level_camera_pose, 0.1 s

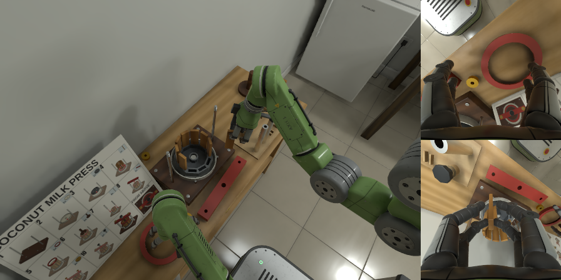R 127 716 486, -17 99 3, -12 1 -99, 18, tips 18 -17 146, 18 17 147, -18 10 145, -18 -10 145. L -66 865 190, 0 100 0, -96 0 -28, 126, tips 18 74 147, 18 -74 146, -18 -74 147, -18 74 146. Base. Camera 928, 4 84 54, 100 -5 0
R532679372483599503488501401018t500500500i500500500m500500500r500500500 L484716297500600500404500472126t500500500i500500500m500500500r500500500 B500500500

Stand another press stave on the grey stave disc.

R521681363483599501495500400018m500484492r500516492 Lm500500499
